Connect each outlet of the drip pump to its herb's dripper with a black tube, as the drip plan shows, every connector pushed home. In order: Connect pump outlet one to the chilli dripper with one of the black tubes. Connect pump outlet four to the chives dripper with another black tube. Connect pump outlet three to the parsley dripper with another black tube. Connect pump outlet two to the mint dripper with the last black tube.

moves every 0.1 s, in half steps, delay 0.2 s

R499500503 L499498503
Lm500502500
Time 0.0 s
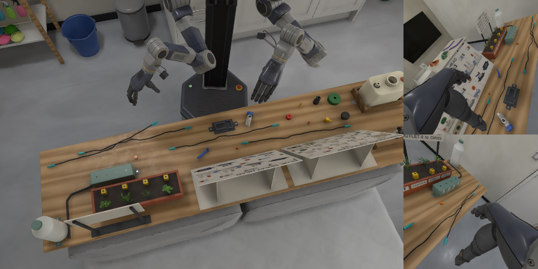C565 R440790431510599490413504451096t515488623i521606624m504606625r487607622l472604602e503792480 L560766427486599496545510589096t515512623i521394624m504394625r487393622l472396602e626774480

Li498500500m500519499r500511501l500502501
Li496500500m500544485r500542494l502524507
Li495500500m502555462r502564467l506554496
Lm502541456r503551448l507561468
Li498500500l504538454
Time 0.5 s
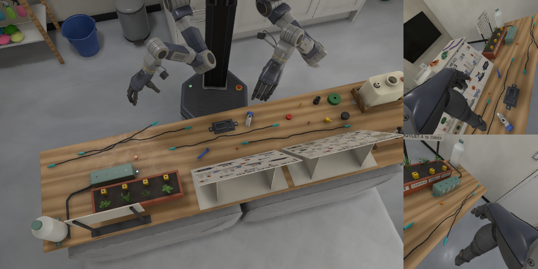C565 R440790431510599490413504451096t515488623i521606624m504606625r487607622l472604602e503792480 L560766427486599496545510589086t515512623i518395624m504427618r487422620l473410608e626774480

Lr501504479l502512463
Lm500501493l500500483
Lr500500495l501500494
Rm500498500
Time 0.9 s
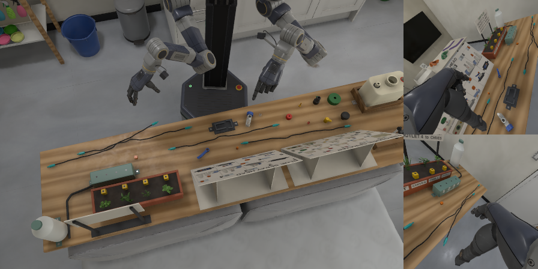C565 R440790431510599490413504451096t515488623i521606624m504606625r487607622l472604602e503792480 L560766427486599496545510589072t515512623i516395624m506457579r490461571l479461563e626774480

Ri498500500m500481499r500489501l500498501
Ri496500500m500456485r500458494l502476507
Ri495500500m502445462r502437467l506446496
Rm502458456r503449447l507439468
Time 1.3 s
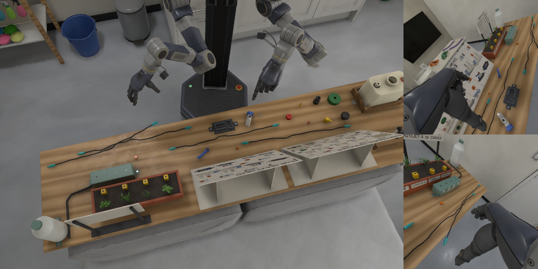C565 R440790431510599490413504451096t515488623i520606624m504594625r487600622l472602603e503792480 L560766427486599496545510589072t515512623i516395624m506457575r490460567l479461559e626774480

Ri498500500m502482469r502476456l505461455
Rr501496479l501489465
Rm500499494l500501483
Rm500500495r500500498
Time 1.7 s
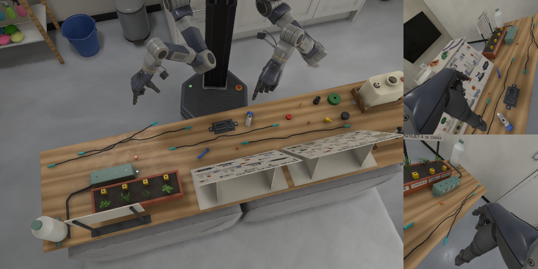C565 R440790431510599490413504451071t515488623i516604624m506544580r490540572l479538570e503792480 L560766427486599496545510589072t515512623i516395624m506457575r490460567l479461559e626774480

R499494503r500501496l501500497 L499494503
R499480503e499480498 L499480503e499482498
R498464501r500500498e499464498 L499464503e499466498
R498452501r500500499e498456496 L497452504e498456496
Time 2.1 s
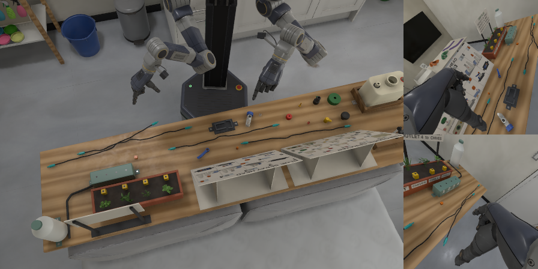C565 R440789431510599490413504451072t515488623i516605624m506544575r490540568l479539560e503792480 L560765427486599496545510589072t515512623i516395624m506457575r490460567l479461559e626774480

R497452504e498456496 L497452504e498456496
R497456504e499458498 L498456501e499458498
R499460503e500460500 L498460501e499460498
R499464503e501464502 L499464503e498464501
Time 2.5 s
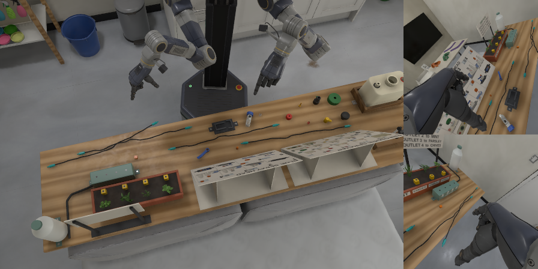C565 R440779431510599490413504451072t515488623i516605624m506544574r490540566l479539560e503782479 L560755427486599496545510589072t515512623i516395624m506457575r490460567l479461559e626765479

R499474503e501470506 L499474503e500472504
hold
hold
hold
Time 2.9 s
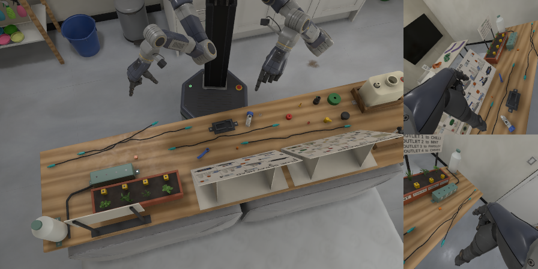C565 R440772431510599490413504451072t515488623i516605624m506544574r490540566l479539560e503774480 L560748427486599496545510589072t515512623i516394624m506457575r490460567l479461559e626757479

hold
hold
hold
L498498501498500501500
L499498494494500501500e493514499
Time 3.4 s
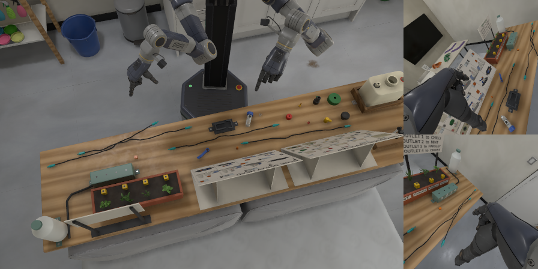C565 R440772431510599490413504451072t515488623i516605624m506544574r490540566l479539560e503774480 L560749427486599496545510589072t515512623i516394624m506457575r490460567l479461559e626757480

L500500484490500503500e486526499
L501502477487500505500e479536500
L504504470482498505500e474546503
L508508464480496504500e469554505
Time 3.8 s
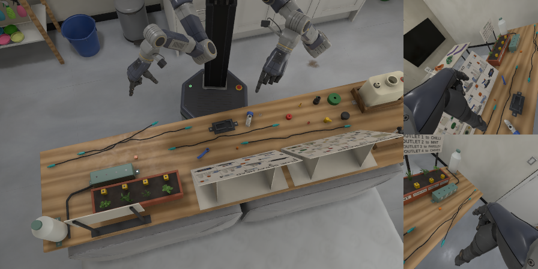C565 R440772431510599490413504451072t515488623i516605624m506544574r490540566l479539560e503774480 L560749424484598491545516588072t515512623i516394624m506457575r490460567l479461559e624760480

L515514460477494503500e465562510
L523522458476490502500e456570515
L534532457476486497500e451572522
L543544458478484494500e447572528
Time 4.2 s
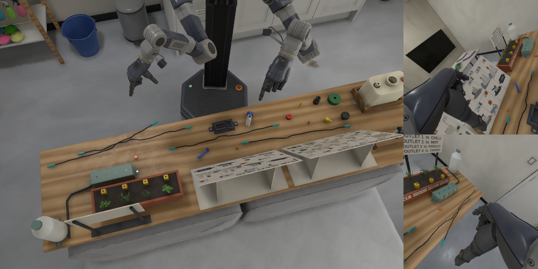C565 R440772431510599490413504451072t515488623i516605624m506544574r490540566l479539560e503774480 L563751414481595474541531586072t515512623i515394624m506457575r490460567l479461559e618771481

L553556464482480487500e445572537
L563568473486478483500e442570545
L569580485490476478500e440566553
L574594499496474472500e441562559
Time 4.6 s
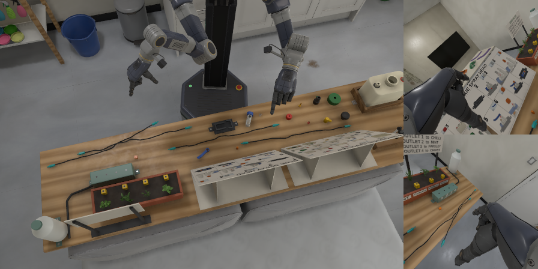C565 R440772431510599490413504451072t515488623i516605624m506544574r490540566l479539560e503774480 L574763405492591459532541585072t515512623i515394624m506457575r490460567l479461559e607788487

L579600512500476466500e444554564
L580602527507478462500e448546569
L576600541510480460500e453536569
L572592550515484460500e459530567
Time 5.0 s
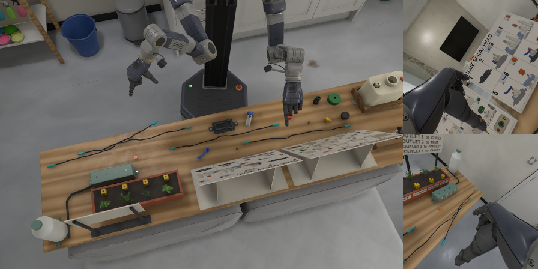C565 R440772431510599490413504451072t515488623i516605624m506544574r490540566l479539560e503774480 L593784405520589458525537590072t515512623i515394624m506457575r490460567l479461559e594801501

L569584556518486461500e465522562
L561572558519490463500e472516558
L551560557518494465500e477512551
L543546550516494471500e482508542
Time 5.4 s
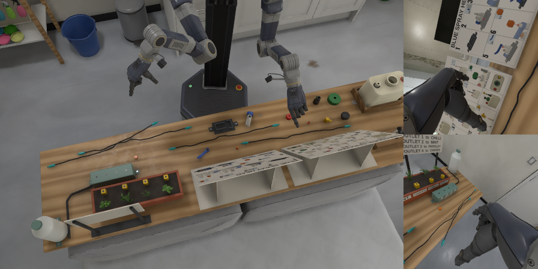C565 R440772431510599490413504451072t515488623i516605624m506544574r490540566l479539560e503774480 L610804417550582473522518596072t515512623i515394624m506457575r490460567l479461559e584808516

L532532542514496476500
L521520530511498483500
L512512518506498490500
hold
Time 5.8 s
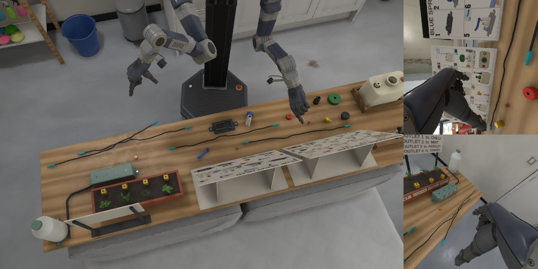C565 R440772431510599490413504451072t515488623i516605624m506544574r490540566l479539560e503774480 L620813427567572484521502598072t515512623i515394624m506457575r490460567l479461559e580810527

hold
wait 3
L499496503
hold
hold
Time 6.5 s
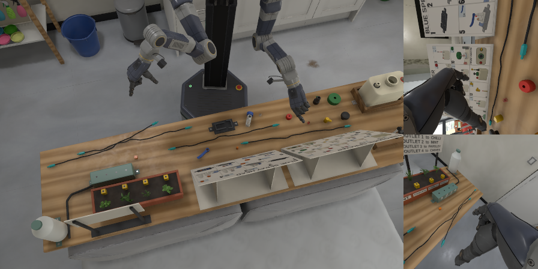C565 R440772431510599490413504451072t515488623i516605624m506544574r490540566l479539560e503774480 L621814428569571485521500598072t515512623i515394624m506457575r490460567l479461559e580811529

hold
R500500500
R505498497501498502500
R513496491502492508500e496510505
R525494482504488512500e491518509
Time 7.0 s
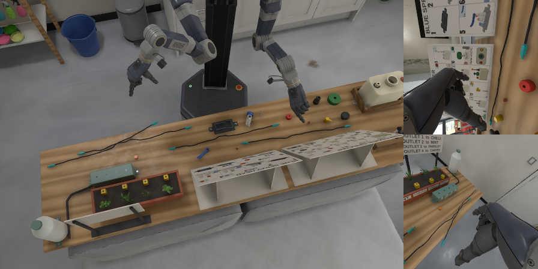C565 R440772431510599490413504451072t515488623i516605624m506544574r490540566l479539560e503774480 L621814428569571485521500598072t515512623i515394624m506457575r490460567l479461559e580811528

R537496476507484517500e491522512
R550498471509478520500e491528516
R563504469511474524500e488532520
R574512469512472527500e486534524
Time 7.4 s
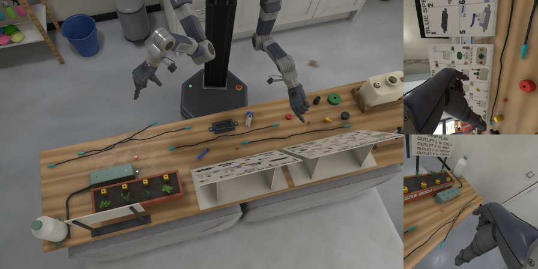C565 R447772426499600495419497441072t515488623i516605624m506544574r490540566l479539560e502778482 L621814428569571485521500598072t515512623i515394624m506457575r490460567l479461559e580810528

R585522472514470531500e482538526
R593534479517468532500e480538527
R598548488520466532500e479536529
R598562497521466534500e480536531
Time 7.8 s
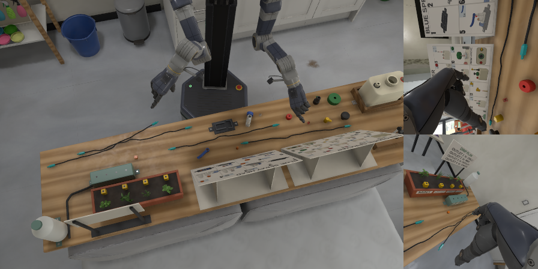C565 R463775419477597504436488424072t515488623i516605624m506544574r490540566l479539560e499785487 L621814428569571485521500598072t515512623i515394624m506457575r490460567l479461559e580810529

R594572511521468534500e479534532
R588578521523468533500e478530530
R580580530522470532500e479526529
R569580535518474529500e480524527
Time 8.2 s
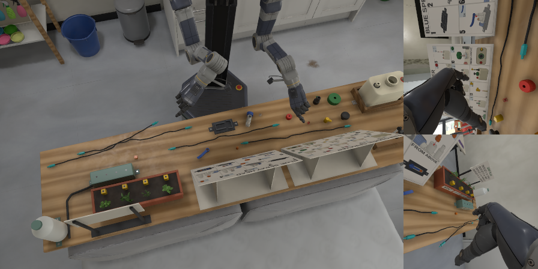C565 R484789420450586510461488409072t515488623i516605624m506544574r490540566l479539560e494794495 L621814428569571485521500598072t515512623i515394624m506457575r490460567l479461559e580811528

R555574539516476525500e483520523
R543566538516480521500e486516521
R532554535512484518500e489512517
R522542529508488514500e491508512
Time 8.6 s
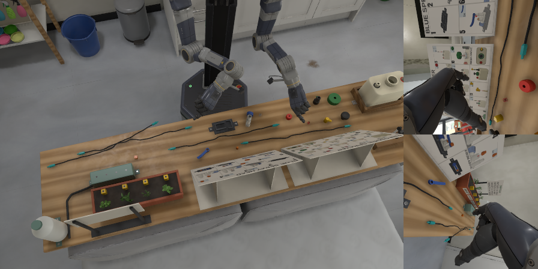C565 R498806427430571509482495402072t515488623i516605624m506544574r490540566l479539560e490799501 L621814428569571485521500598072t515512623i515394624m506457575r490460567l479461559e580811529

R511528521507492508500e493506508
R504512512504496503500
hold
R498498501500500500500
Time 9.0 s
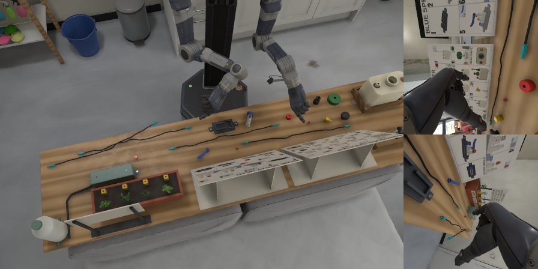C565 R502814432423563507491500400072t515488623i516605624m506544574r490540566l479539560e488801504 L621814428569571485521500598072t515512623i515394624m506457575r490460567l479461559e580810528

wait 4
R497498504
hold
hold
hold
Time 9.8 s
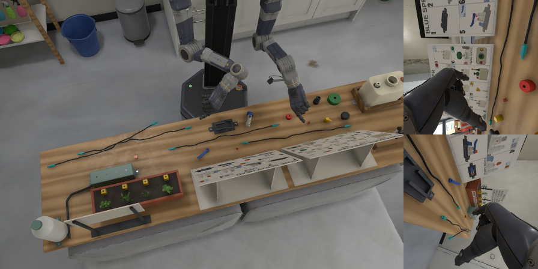C565 R502814433423563507491500400072t515488623i516605624m506544574r490540566l479539560e488801504 L621814428569571485521500598072t515512623i515394624m506457575r490460567l479461559e580810528

B501502504
B505507516
B511515533
B516522548
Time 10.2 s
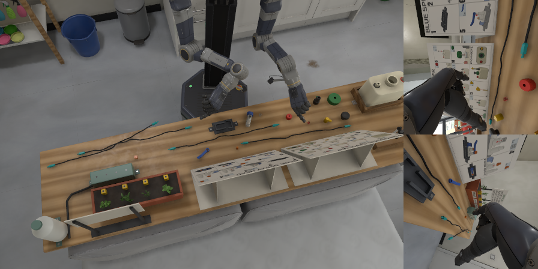C565 R504814432423563506492500400072t515488623i516605624m506544574r490540566l479539560e488802504 L622814429570570486520500598072t515512623i515394624m506457575r490460567l479461559e580810529

B518527558
B518528560
B517526555
B514520544
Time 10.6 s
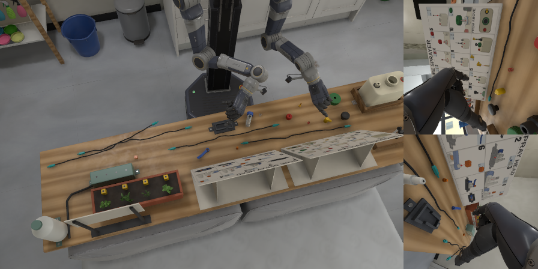C565 R533815422423563495507500400072t515488623i516605624m506544574r490540566l479539560e504801493 L651814438571571497504500600072t515512623i515394624m506457575r490460567l479461559e592810530

B508513528
B503505511
hold
hold
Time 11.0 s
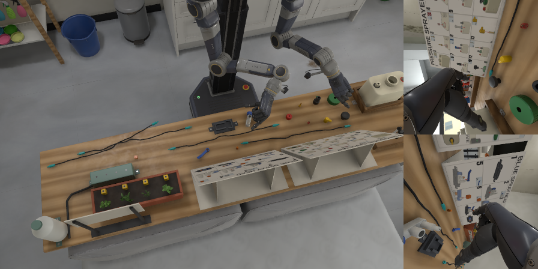C565 R557814419423563485519500402072t515488623i516605624m506544574r490540566l479539560e522802485 L673814448570571505493500600072t515512623i515394624m506457575r490460567l479461559e604811533

hold
hold
hold
hold
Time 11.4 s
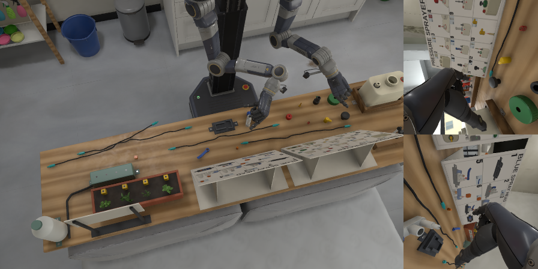C565 R556814419424563486519500402072t515488623i516605624m506544574r490540566l479539560e522802485 L671814448571571505493500600072t515512623i515394624m506457575r490460567l479461559e604810533

hold
hold
hold
R500504496t500505501i500496501 L501502493t500495501i500504501
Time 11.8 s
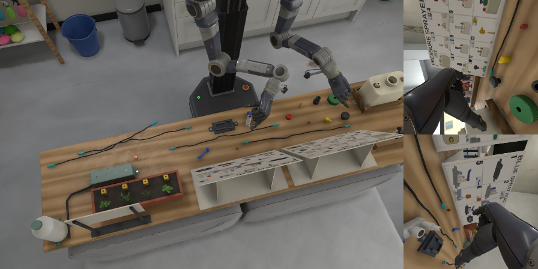C565 R556814419424563486519500402072t515488623i516605624m506544574r490540566l479539560e523801484 L671814448571571505493500600072t515512623i515394624m506457575r490460567l479461559e604810533

R503508485t500512501i500489501 L503508480t500488501i500511501
R505516472t500512501i500489501 L507514462t500488501i500511501
R507524462t500513500i500487500 L509522450500498500500t500487500i500514500
R509530454t500512500i500487500 L511526437t500488500i500513500
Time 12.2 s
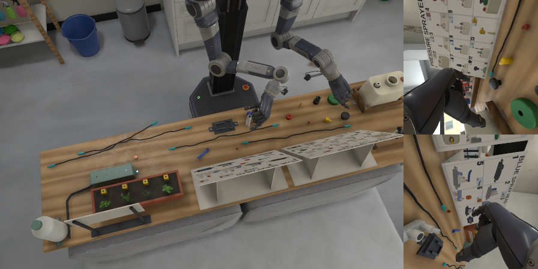C565 R557816417424563486519500402059t515496624i516597625m506544574r490540566l479539560e523801484 L672815445571571505493500600059t515504624i516403625m506457575r490460567l479461559e605810531

R510534451t500513500i500487500 L514530429500498500500t500487500i500513500
R510538456499500498500t500513500i500487500 L515536435t500487500i500513500
R508540464t500512500i500488500 L511538444t500488500i500512500
R504538478t500510500i500488500 L506538460497500499500t500490500i500512500
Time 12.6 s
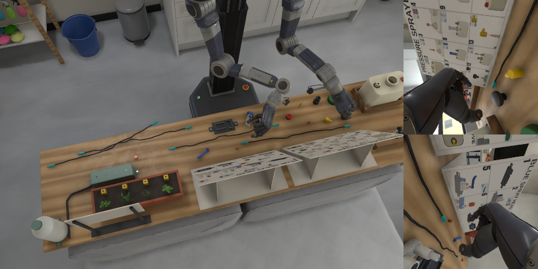C565 R559823406423563486518500402036t515511624i516581625m506544574r490540566l479539560e526798480 L676822430570571507491499600036t515489624i516419625m506457575r490460567l479461559e610809522

R501534488t500508500i500489500 L503536476t500491500i500511500
R500526496t500509500i500490500 L501530490t500491500i500510500
R498516501t500509500i499496500 L499518498t500491500i500504500
R496508502500500500500t500504500i500496500 L498508501t500496500i500503500
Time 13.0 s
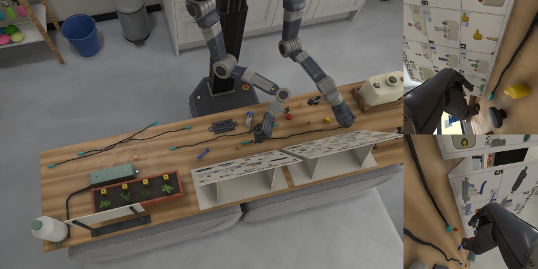C565 R560832401424563486518500402017t515523624i516567625m506544574r490540566l479539560e529795477 L677831422570571507491500600017t515476624i516433625m506457575r490460567l479461559e613807516

R498502501t500504500 Lt500496500
Rt500508497i501490497m500500499r500500499l500500499 Lt501492497i501510497m500500498r500499499l500499499
Rt500502500i500499500m501500500 Lt500498500i500501500m500500499l500499500
R497500504m500500501 L497500504t500491497i501509497m500500498r500499498l500500499
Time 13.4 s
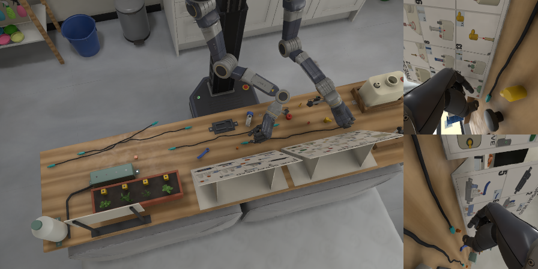C565 R561833401424563486518500402008t515530624i516562625m506544574r490540566l479539560e529795477 L677833422570571506491500600008t515470624i516437625m506457575r490460567l479461559e612807516

R497514504m500500501 L497514504t500499500i500501500m500500501r499500500l500500501
R496530502 L499528503t499503501i499496501r500500501
R498542501r500500501l500500501 L499542503500502500500
R498544501 L497546504
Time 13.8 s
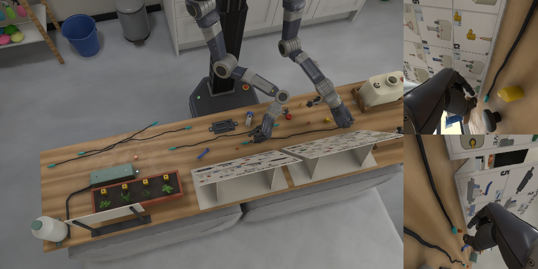C565 R561836402424563486518500402006t515531624i516561625m506544575r490540566l479539559e529795477 L677835422570571506491500600000t516463623i517444623m506457573r490460565l479461559e612807516

R498536501 L497536504
R497524504 L498522501
R497512504 L498514501
R498508501 L498506501
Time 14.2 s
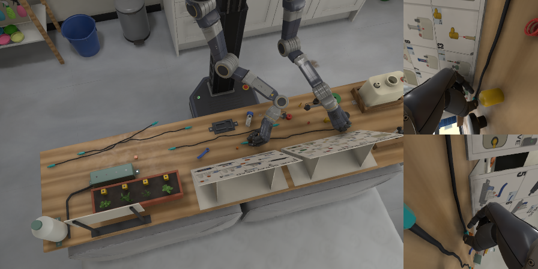C565 R561845401423563486518500402006t515531625i516561625m506544575r490540567l479539560e531794477 L677844422570571506492500600006t515468624i516438625m506456574r490459566l479461560e612807518

Ri500501500 Lt501500500
L498506501
hold
hold
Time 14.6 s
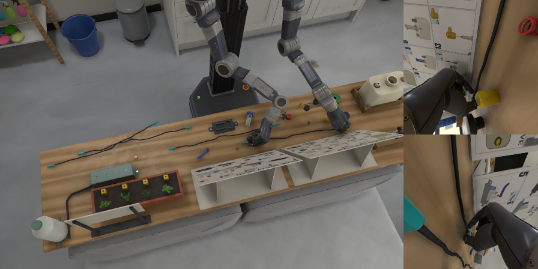C565 R561845402423563486518499402006t514531624i515561625m506544575r490540567l479539560e531794477 L677845422571570505492501600006t514469624i515439625m506456574r490459566l479461560e612807517

hold
R498504501 L496504502
R498502501i500502501 L496502502t502500500i500498501
Rt502501500
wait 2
Rt501506500i501495500 L498502501t501495500i501505500
Lt500495500
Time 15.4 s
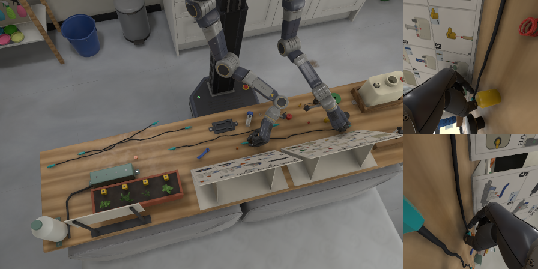C565 R561845402423563486518500402006t515532624i515561626m506544575r490540567l479539560e531794477 L677845422571570506492501600006t515469624i515439626m506457574r490459566l479461560e612807517

R496502502i501494500 Lt500495500i500506500
Rt500506500i501493500 Lt500495500i501507500
Ri501492499 L498502505t500496500i501507499
Rt500505500i502491498 Lt500496500i501509498
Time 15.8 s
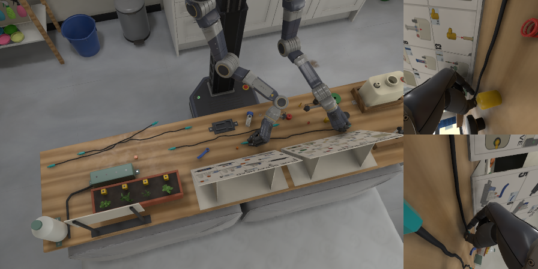C565 R561845401424563485518499402000t515537625i516559627m506544575r490540567l479539560e531794477 L677845422571570505492501600000t515464624i516442626m506457574r490459566l479461560e612807517

Rt500507499i502490497 Lt500495500i502509498
Lt500495500
Rt500504499i501494498 Lt500494500i501506499
Rt501508497i502487496m500500499r500500499l500500499 Lt500491497i501512496m500500499r500500499l500500499
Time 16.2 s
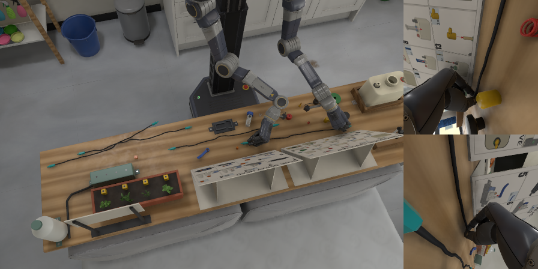C565 R561845401424563485518499402000t515541625i516557627m506544575r490540567l479539560e531794477 L677845422571570505492501600000t515461625i516445627m506457574r490459566l479461560e612807517

Rt501515494i503480493m500500497r500500497l501500497 Lt501484494i503520493m500500497r500500497l500500497
Rt501509497i503486496 Lt502479491i505526490l501500497
R496500502t501509497i502487496m500500497r500500497l501500497 L499500503m500500497r500500497
R496494502t501510497i503486496m500500497r500500497 L498494505m500500497r500500497l501499498
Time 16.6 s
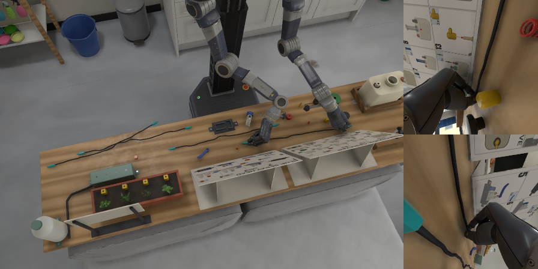C565 R561845401424563485518499402000t515541625i516556627m506544573r490540565l479539558e531794477 L677845422571570505492501600000t515460625i517445627m506457573r490459565l479461558e612807517

R496476505t501512496i503485495m500500497l500501498 L498476505m500500497l500500498
R497452506t501513495i503484494m500500497r500501498l500501498 L496452505t501484494i503518494m500500497r500500497l500500498
R499434510t500512496i501487495m500500497r500501497l500500498 L492432507t501488496i502513496m500500497r500500497l500500498
R500420513m500500497l500501498 L490418510t501488496m500500497l500499498
